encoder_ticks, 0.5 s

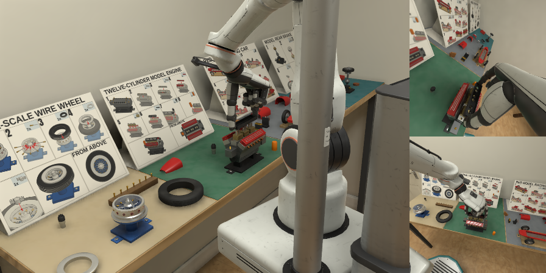R joints 10 -1 125 -62 59 80, 502 -195 166, 0 -1 -100, 22 -97 1, 76, tips 21 1 178, 21 132 179, 9 64 89, -14 60 80, -31 60 72. Torso joints 527. Base. Camera -469 675 641, 75 -54 -38, -60 -80 -5
2160,2039,3465,1339,2720,2959,76,21,1,178,21,132,179,9,64,89,-14,60,80,-31,60,72,527,0,0,2048

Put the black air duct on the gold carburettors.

2162,2047,3470,1342,2705,2965,61,22,25,178,22,108,180,9,64,89,-15,60,80,-31,60,72,527,0,0,2048
